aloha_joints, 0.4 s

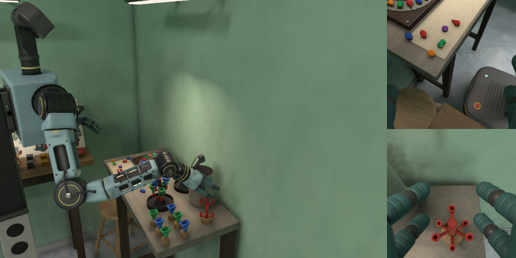R joints -10 24 29 106 37 -57 78, 500 -494 149, 77 -11 -62, -15 -99 0, 43, tips 19 -28 131, 19 32 131, -19 32 131, -19 -32 131. L joints -34 26 34 122 -88 89 -164, 312 282 156, 27 -76 -59, -93 -37 5, 112, tips 19 66 131, 19 -66 131, -19 -66 131, -19 66 131. Torso joints 830. Base. Camera -127 -1200 741, 57 74 -36, 80 -61 2
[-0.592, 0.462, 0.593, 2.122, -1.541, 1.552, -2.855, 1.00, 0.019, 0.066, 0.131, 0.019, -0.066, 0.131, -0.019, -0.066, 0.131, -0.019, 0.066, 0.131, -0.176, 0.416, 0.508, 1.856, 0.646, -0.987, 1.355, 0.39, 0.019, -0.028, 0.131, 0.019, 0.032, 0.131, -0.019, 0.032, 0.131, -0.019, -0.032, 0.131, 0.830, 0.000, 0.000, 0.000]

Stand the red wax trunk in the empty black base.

[-0.592, 0.462, 0.593, 2.122, -1.541, 1.552, -2.855, 1.00, 0.019, 0.066, 0.131, 0.019, -0.066, 0.131, -0.019, -0.066, 0.131, -0.019, 0.066, 0.131, -0.174, 0.411, 0.505, 1.842, 0.651, -0.970, 1.346, 0.21, 0.019, -0.019, 0.131, 0.019, 0.020, 0.131, -0.019, 0.020, 0.131, -0.019, -0.020, 0.131, 0.830, 0.000, 0.000, 0.000]
